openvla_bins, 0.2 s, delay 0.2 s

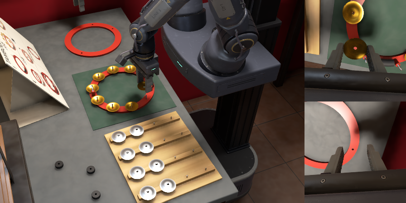R -305 -399 1620, -1 71 70, -56 -59 59, 44. L -27 -58 1315, -1 71 70, -53 -60 60, 43. Camera 1766, 0 -71 -70

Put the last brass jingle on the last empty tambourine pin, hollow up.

128 128 128 128 128 128 103 130 133 134 128 128 128 91
